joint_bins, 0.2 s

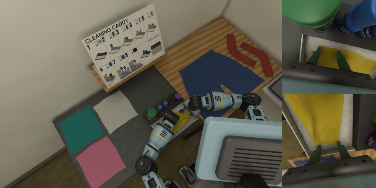R joints 84 52 -77 108 65 -88 -35, 459 -276 37, 1 -8 -100, 100 1 1, 50. L joints 86 -3 -78 73 49 -90 71, 507 -79 36, 17 0 -99, 0 -100 0, 50. Torso joints 417. Base. Camera 369 233 1210, 32 -24 -92, -60 -80 0

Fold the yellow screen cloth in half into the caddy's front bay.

126 127 127 125 128 131 126 116 126 127 127 124 126 131 127 117 128 128 128 128
